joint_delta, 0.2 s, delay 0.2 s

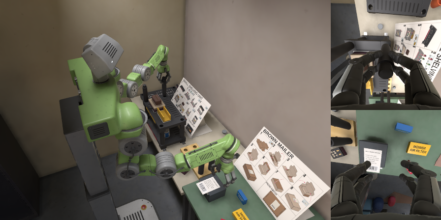R joints 15 -14 79 48 60 -147 126, 489 -305 1005, -1 0 -100, 16 -99 -1, 67, tips 19 -41 146, 18 41 146, -18 41 146, -18 -41 146. L joints 40 60 23 17 136 127 -86, 559 596 1080, 0 -2 -100, 100 -2 0, 10, tips 19 13 146, 18 -14 146, -18 -16 146, -18 15 146. Torso joints 792. Base. Camera -44 -844 2022, 30 72 -62, 91 -41 -3

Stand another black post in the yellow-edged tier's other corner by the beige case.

R500500500500500500500501t500500500i500500500m500500500r500500500 L498487517501495508497490t499494498i502510496m502510496r501488495 B500500500
